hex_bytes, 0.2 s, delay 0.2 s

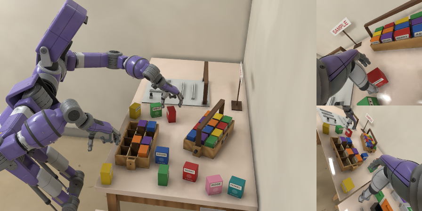R -216 842 1062, -1 100 0, 91 0 42, 92, tips 16 -6 124, 24 100 125, 7 101 126, -10 40 66. L 70 968 1558, 0 100 0, -98 0 -17, 74, tips 15 -2 124, 23 -91 125, 6 -91 125, -10 -40 66. Base. Camera 1064, 0 53 85, 100 0 0

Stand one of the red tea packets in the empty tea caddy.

8008008008008008000A38008008008008008008008008008008008007FA8008A88008008008958017B6801800851800800851801800800800800800800
